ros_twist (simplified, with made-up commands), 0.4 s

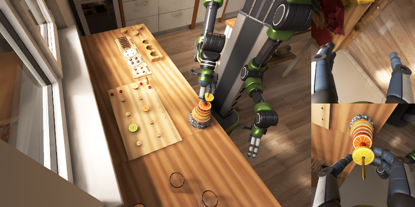R 488 226 1041, -11 26 -96, -93 -38 0, 47, tips 0 -32 145, 12 31 147, -12 32 147. L 289 477 717, 31 34 -89, -76 -47 -45, 126, tips 0 75 145, 12 -74 147, -12 -74 147. Base. Camera 959 524 1640, -33 -52 -79, -84 54 0

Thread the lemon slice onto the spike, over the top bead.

right_twist: {linear: {x: 0.001, y: 0.000, z: -0.043}, angular: {x: 0.01, y: 0.00, z: 0.00}}
right_gripper: {position: 0.032}
right_thumb: {thumb_x: 0.000, thumb_y: -0.003, thumb_z: 0.002}
right_index: {index_x: 0.000, index_y: 0.000, index_z: 0.000}
right_middle: {middle_x: 0.000, middle_y: -0.003, middle_z: -0.001}
left_twist: {linear: {x: 0.000, y: 0.000, z: 0.000}, angular: {x: 0.00, y: 0.00, z: 0.00}}
left_gripper: {position: 0.126}
left_thumb: {thumb_x: 0.000, thumb_y: 0.000, thumb_z: 0.000}
left_index: {index_x: 0.000, index_y: 0.000, index_z: 0.000}
left_middle: {middle_x: 0.000, middle_y: 0.000, middle_z: 0.000}
cmd_vel: {linear: {x: 0.000, y: 0.000}, angular: {z: 0.000}}
